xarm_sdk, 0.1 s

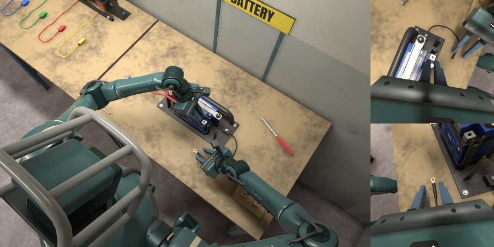R 375 -52 828, 7 70 -71, 99 -11 -1, 32. L 469 32 912, 7 -44 -89, -98 -18 1, 9. Base. Camera 115 -216 1861, 29 26 -92, 61 -79 -4
right.set_servo_cartesian([375.4, -52.4, 828.1, -179.1, -44.5, 82.9])
right.set_gripper_position(248)
left.set_servo_cartesian([468.6, 32.4, 911.9, 179.5, -26.8, -79.4])
left.set_gripper_position(73)
base.move(0.0, 0.0, 0.0)

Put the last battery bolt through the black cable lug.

right.set_servo_cartesian([375.5, -52.4, 827.5, -178.8, -44.6, 82.7])
left.set_servo_cartesian([468.8, 32.3, 912.0, 179.5, -26.8, -79.4])
left.set_gripper_position(0)
base.move(0.2, 0.1, 0.0)
